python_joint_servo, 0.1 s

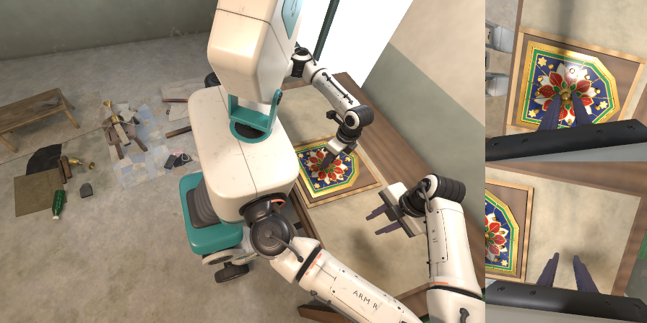R joints 113 58 -105 113 -77 89 -129, 412 -265 110, 0 0 -100, 4 -100 0, 36. L joints 91 14 -89 98 91 -91 -164, 410 4 55, 0 0 -100, 92 39 0, 27. Torso joints 278. Base. Camera -64 -324 795, 18 49 -85, 96 -29 3
right.servo_j([1.969, 1.017, -1.834, 1.976, -1.349, 1.561, -2.248])
right.gripper.move(0.036)
left.servo_j([1.584, 0.252, -1.549, 1.703, 1.589, -1.596, -2.865])
left.gripper.move(0.027)
torso.move(0.278)
base.move(0.000, 0.000, 0.000)

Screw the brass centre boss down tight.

left.servo_j([1.584, 0.252, -1.549, 1.701, 1.588, -1.596, -2.865])
left.gripper.move(0.039)
